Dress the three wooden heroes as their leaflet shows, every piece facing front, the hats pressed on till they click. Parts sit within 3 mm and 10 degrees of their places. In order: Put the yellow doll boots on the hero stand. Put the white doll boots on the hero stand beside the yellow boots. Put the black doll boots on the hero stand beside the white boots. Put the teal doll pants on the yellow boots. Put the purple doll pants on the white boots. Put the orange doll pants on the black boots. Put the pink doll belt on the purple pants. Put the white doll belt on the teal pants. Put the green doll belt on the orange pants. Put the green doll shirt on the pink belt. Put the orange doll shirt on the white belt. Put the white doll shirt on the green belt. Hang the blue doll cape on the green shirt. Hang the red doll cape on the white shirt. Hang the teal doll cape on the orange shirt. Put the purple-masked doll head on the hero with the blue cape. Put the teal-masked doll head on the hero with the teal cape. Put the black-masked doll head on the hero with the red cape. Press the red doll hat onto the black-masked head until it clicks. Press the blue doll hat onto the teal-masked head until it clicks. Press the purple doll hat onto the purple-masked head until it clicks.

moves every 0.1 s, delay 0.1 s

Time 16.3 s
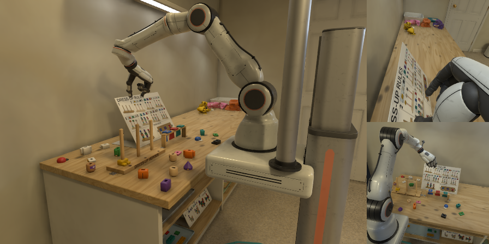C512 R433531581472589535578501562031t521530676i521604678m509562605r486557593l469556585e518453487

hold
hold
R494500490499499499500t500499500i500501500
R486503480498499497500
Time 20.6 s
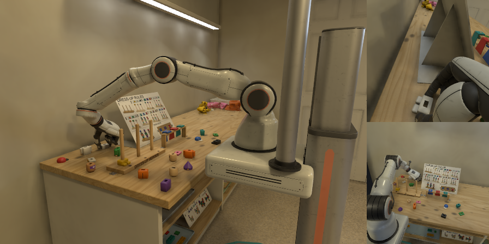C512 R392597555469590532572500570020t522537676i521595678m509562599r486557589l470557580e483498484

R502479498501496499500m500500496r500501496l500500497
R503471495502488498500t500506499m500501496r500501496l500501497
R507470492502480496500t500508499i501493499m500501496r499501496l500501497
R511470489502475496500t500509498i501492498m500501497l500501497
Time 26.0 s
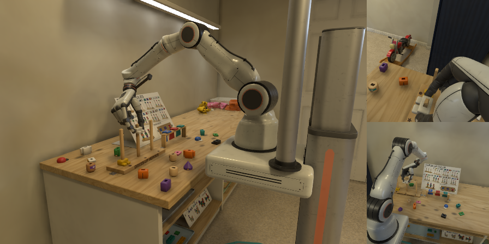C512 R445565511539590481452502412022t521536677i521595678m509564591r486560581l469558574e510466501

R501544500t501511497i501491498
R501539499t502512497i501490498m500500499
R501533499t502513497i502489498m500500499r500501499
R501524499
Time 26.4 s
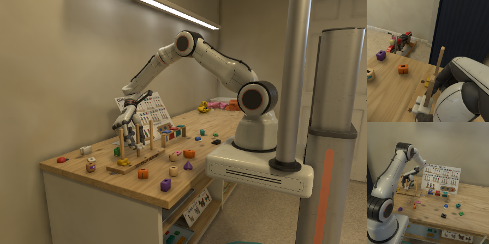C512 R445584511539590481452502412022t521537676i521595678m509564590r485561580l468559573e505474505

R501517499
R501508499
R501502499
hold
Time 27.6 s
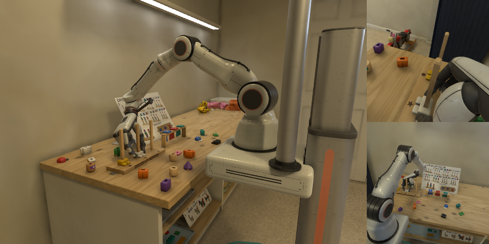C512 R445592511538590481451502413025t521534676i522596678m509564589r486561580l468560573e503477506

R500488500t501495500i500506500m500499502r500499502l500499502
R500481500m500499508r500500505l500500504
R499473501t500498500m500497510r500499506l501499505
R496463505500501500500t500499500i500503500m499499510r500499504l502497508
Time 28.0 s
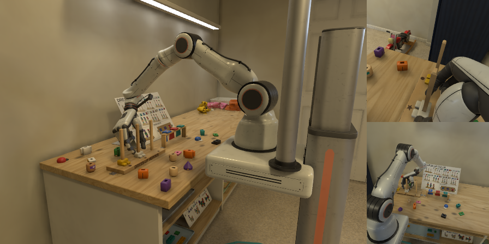C512 R445586511538590481451502413031t522530676i522602678m510563595r486561583l468559576e505475505

R492454510500503500500m499500508r500496506l502497505
R491448516501504501500r500497505l501498504
R495447522501505501500r500498505l500500503
R507451528501506501500m500500501
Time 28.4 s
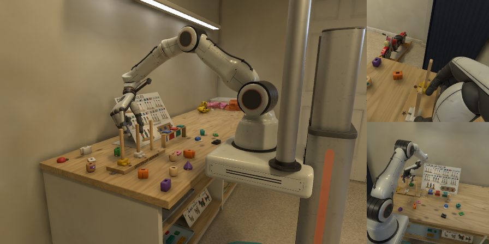C512 R441565517536591481447503415032t522529676i522605678m509562604r486557590l470556582e509469503

R521458533500506501500m500500501r500500503l500500502
R537471535500505501500
R548483535500505500500
R553495534500504500500l501500500
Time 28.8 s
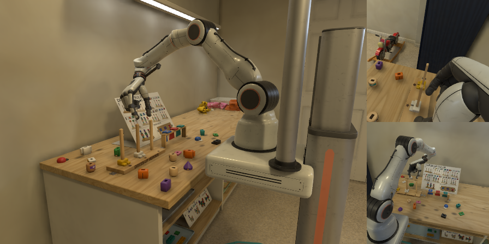C512 R451550531532592479440502420033t522529676i522605678m509562605r486557594l469556585e518462505

R553503533499503500500
R554509532499503499500
R554512532499502499500
R552514531498501499500
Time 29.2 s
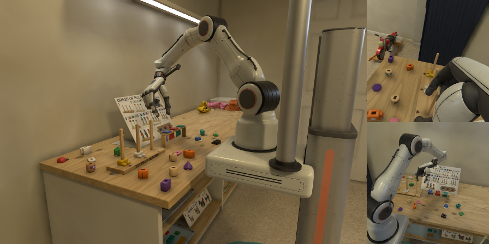C512 R474552545530592476436501423033t522529676i522605678m509562605r486557594l470556585e529458510

R552517530498501499500
R552519530499501499500
R551519530499501500500
R550520530
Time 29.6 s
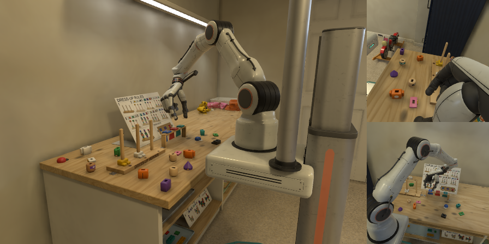C512 R496559559529592473434498425033t522529676i522605678m509562605r486557594l470556585e537460518

R550522529499500499500
R550524528500500500500
R549526527502500500500
R546527525503500500500
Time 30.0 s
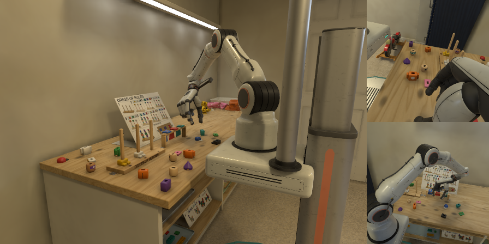C512 R518569572528592471433496426033t522529676i522605678m509562605r486557594l470556585e545467528

R544528523504500500500
R539528518505500501500
R532526512
R523523505504499500500
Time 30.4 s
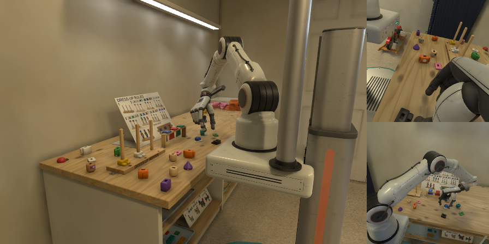C512 R535581581526593474432498427033t522529676i522605678m509562605r486557594l470556585e553474535

R515520501
R507511498
hold
hold
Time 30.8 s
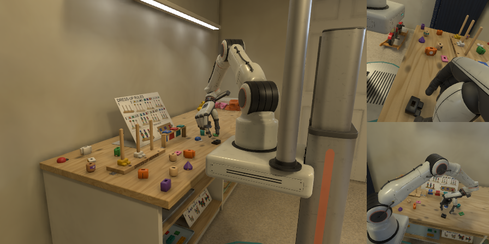C512 R541588582526594476433500426033t522529676i522605678m509562605r486557594l470556585e556477537

hold
R506504492
R511509485
R511513485
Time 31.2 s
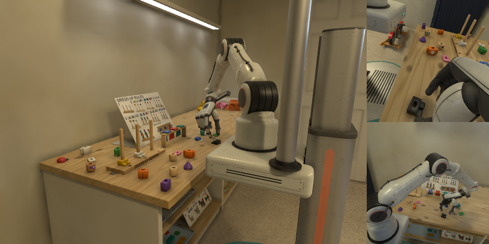C512 R543590580527594477433501426033t522529676i522605678m509562605r486557594l470556585e556476536

R507515489t499502500i499498500
R503515494t499504500i499496500
R502513497t500504500
R501507498t500504500i500495500
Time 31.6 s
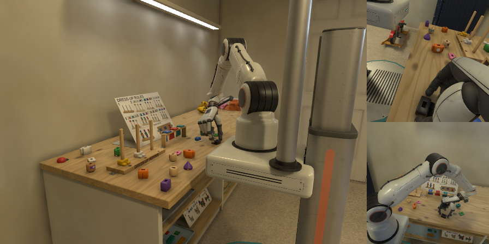C512 R545596577526594477433501426029t521532676i521603678m509562605r486557594l470556585e557475536

Rt500503500i500495500
Rt500503500i500495500
Rt500503500i500495500
Rt500503500i500495500
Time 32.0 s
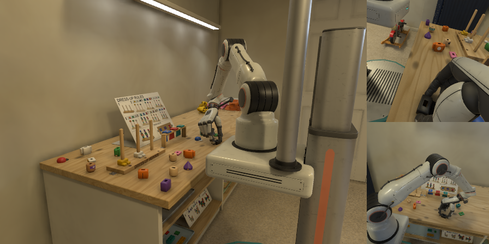C512 R545597576526594477433501426023t522535676i522598678m509562605r486557594l470556585e557476537

Rt500499500i500499500
R500498499t500503499i500496499m500500499r500500499l500500499
R497491498500502500500t500508498i501491498m500500496r500500496l500500496
R493483497501506501500t501513497i501488497m500500495l501500496
R486480494502513501500t501512498m500500495r500500496l501501496
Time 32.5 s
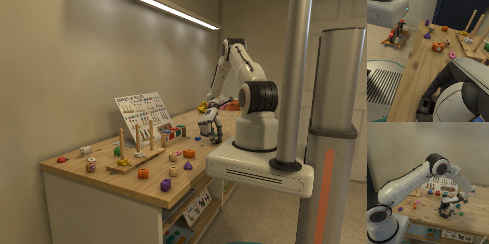C512 R545596576526594477432501427021t522536676i522596678m509562604r486557592l470556583e557475536

R480480491502520502500t501512498i501488497m500500495r500500496l501501496
R474481489501525503500t501511498i501490498m500500496r500500496
R470482489501529504500t501512498i502489498m500500496r500501496l500501497
R468482487500530504500m500500496r500501496l500501497
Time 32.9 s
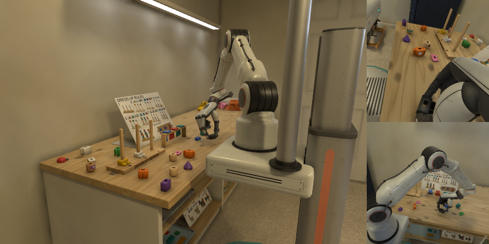C512 R536588573517595473415501448020t522537676i522595678m509562597r486557587l470557578e559465529

R467481486500531504500i501488497m500500496r500501496l500501497
R467482486500530504500m500500496r500501496l500501497
R466482485500530504500
R465481485500531503500m500502498r499502498l500501498
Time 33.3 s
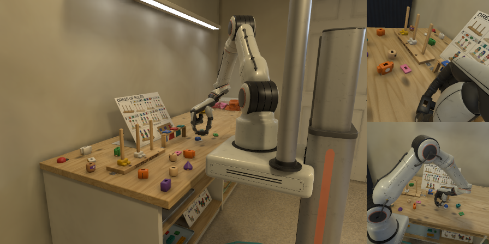C512 R521580568500595470401497490020t522537677i521595678m509562592r486558582l469558574e561454517

R464480486501531503500
R464479486501531503500
R464479486500531502500m500501499r500502499
R465479487499530502500
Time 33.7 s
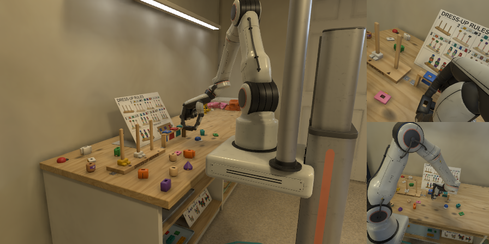C512 R504572562484595474407493535021t522537677i521595678m509564590r486560580l469559573e560442498

R465479487499530502500
R467481486499530502500
R468483484499530501500
R470485483499530500500
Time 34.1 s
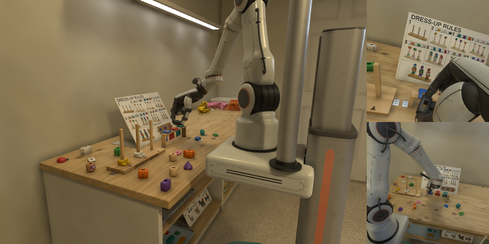C512 R489563557472594482432493573022t522537677i521595678m509564589r486561579l469559572e560436478

R470486483499529500500
R472485482499528500500
R474484483500528500500
R475482482500528501500
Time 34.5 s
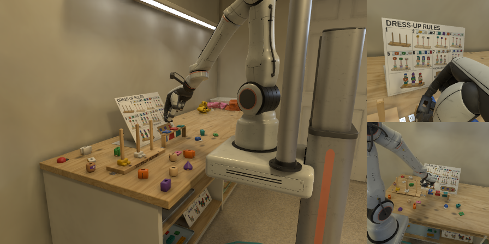C512 R476557551466594494469495595022t522537677i521595678m509564589r486561579l469559572e564434464

R477482483500526501500
R478483483500527501500
R479486481498527501500
R481491481497523501500
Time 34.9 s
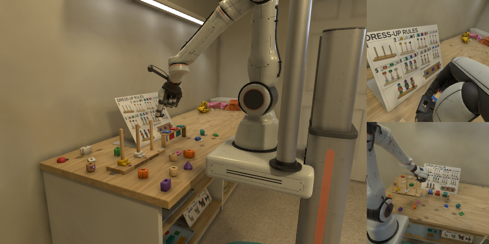C512 R466549544464593510512494599022t522537677i521595678m509564589r486561579l469559572e564434463

R485497483496519500500
R488504485496515500500
R491508488496511499500
R495506494497505499500
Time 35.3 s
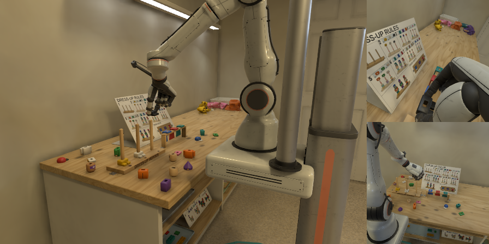C512 R460548536468593517543498590022t522537677i521595678m509564589r486561579l469559572e554435465

R498502499499501500500
hold
Rt500508498i502492498
Rt499505499i501496499m500499501
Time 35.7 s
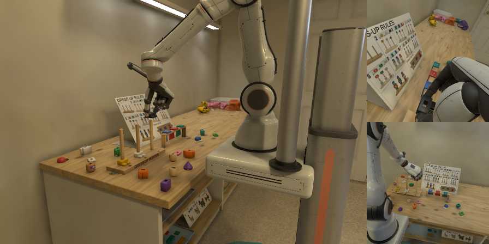C512 R458549534469593517547499588022t522537677i521595678m509564589r486561579l469559572e551435466

Rm500499502r499500501l501500501
Rt500505499r500499502l501499502
R501499501m500500502
hold
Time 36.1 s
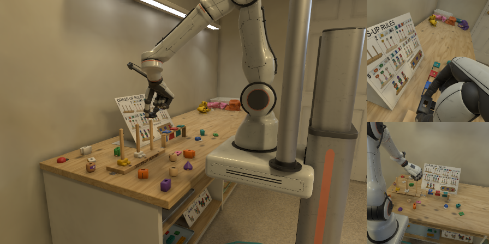C512 R458549535469594517547500588022t521537676i522596678m509563591r486560581l469559573e551435466

hold
hold
R501505500499501500500
R501511501498502500500
R500513501
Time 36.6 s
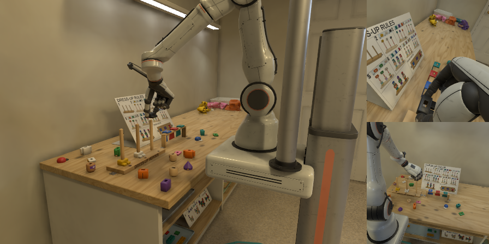C512 R458550535469594517548500588022t521537676i522596678m509564592r486560582l469558574e550435466

R500513500
R501519499
R501528500
R501536500
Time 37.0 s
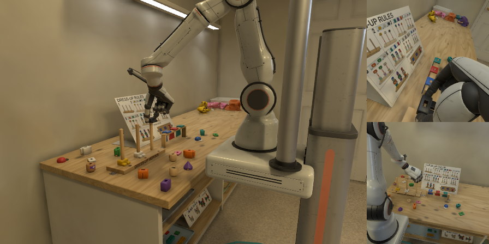C512 R458557535469594516549501587022t521537676i522596678m509564592r486560582l469558574e546436468

R501542500t502506499i501493499
R501545500t502508499i501492499m500500499r499501499l500501499
R501544500t502509498i501491498
R501538500t501510498i501490498m500500498r499501498
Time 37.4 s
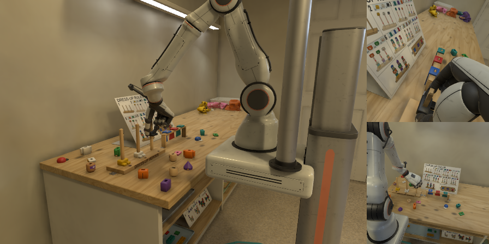C512 R458575535470594516548501587022t521536677i522595678m509564591r486560581l469559574e534440472

R501531500t501512497i501489497l500500499
R501523500
R501516500
R501508499
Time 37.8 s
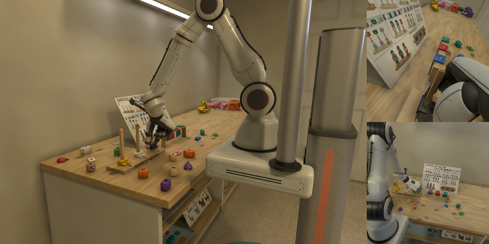C512 R458590535469594516548501588021t521537676i521595678m509563590r485561580l468559573e523446475

Rt501510498i501491498
Rt501509498i501492498m500501499
Rt501510498i501491498
Rt501508499i501492499
R501499500t500503500i500497500m500499501
R501498501t500499500i500501500
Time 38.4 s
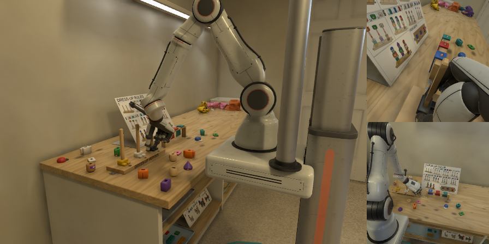C512 R458592535469594516548501588022t521537676i521595678m509564589r485561580l468559573e521447476

R501497501t500499500i500501500
R501496500t500498500i500502500
R501493500t500498500i500502500
R502489500t500495500i500505500m500500502r500499502l500499502
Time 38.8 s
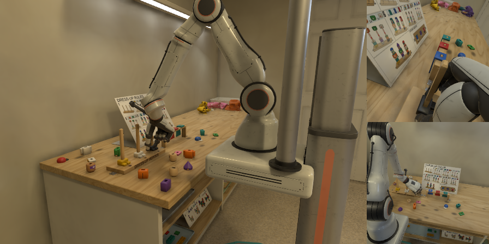C512 R458591535469594516548501588024t521535677i521597678m509563590r485561580l468559573e522446476

R506483500499499500500m500499508r500498506l500500504
R512479501498498500500t500499500i500502500m500498510r500498505l501498507
R527481507497495501500m500499510r500498509l501499504
R542485514496493501500m500500507l502497505
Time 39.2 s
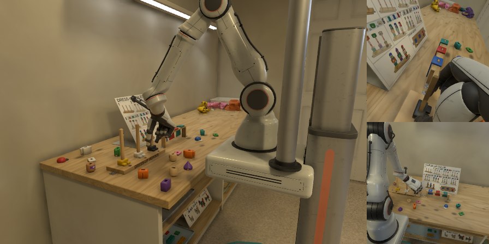C512 R461584535469594514547502588030t521530677i521602678m509562597r485559585l468558577e529443474

R549487525496491502500m500500503r500499507l502498504
R548487534496491503500m500500503r500500503l501498504
R545490538497492503500r500500502l500500503
R543492541498492502500l500500502
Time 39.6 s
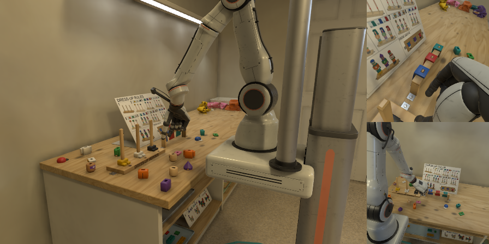C512 R479579545465594504535509593029t521532677i521602678m509561603r486557593l470555583e549436473

R541494542499492501500
R539495544500492502500
R539497545500492502500
R539497546501492501500
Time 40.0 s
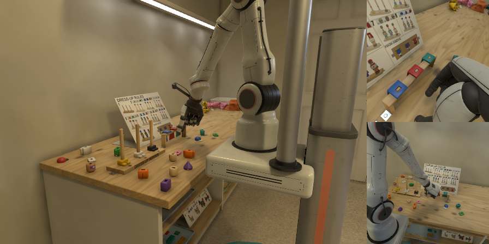C512 R497576563461592495521514597029t521532677i521602678m509561605r486557594l469555585e556436476

R537497548503492501500
R537498551504492501500
R536500553505493502500
R534503554505493501500
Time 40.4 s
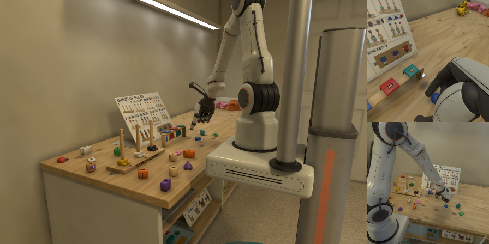C512 R513577583460591491507513599029t521532677i521602678m509561605r486557594l469555585e559438488

R532505554505494500500
R531506554506494499500
R527507549506495499500
R524507544506496499500
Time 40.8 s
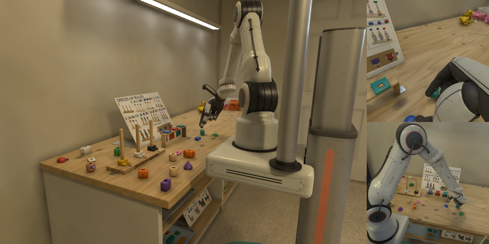C512 R528580605460591492496507600029t521532677i521602678m509561605r486557594l469555585e563446506

R518507535505498499500
R511508527504499498500
R504508518503499499500
R500504508
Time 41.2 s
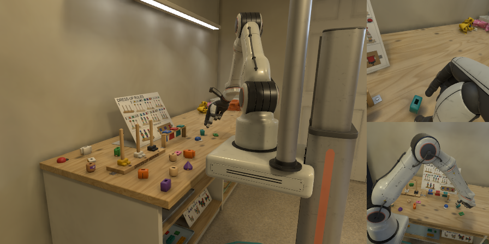C512 R536584621462592494490502599029t521532677i521602678m509561605r486557594l469555585e567453517

hold
hold
hold
hold
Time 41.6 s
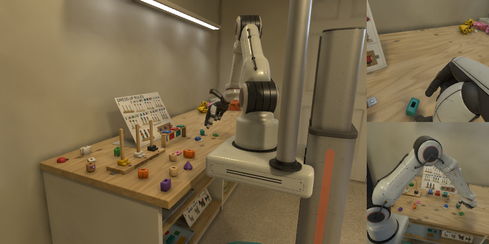C512 R536585623462593496489500599029t521532677i521602678m509561605r486557594l469555585e567455519

hold
R499500498
hold
R499499499
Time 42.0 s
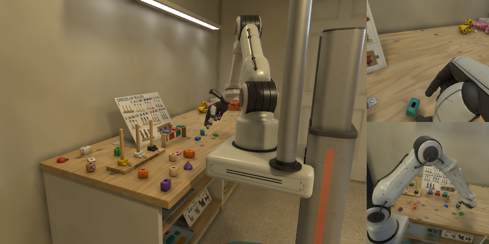C512 R536585623462593496490500599029t521532677i521602678m509561605r486557594l469555585e567455519

hold
hold
R491505499
R482511500
R482517500
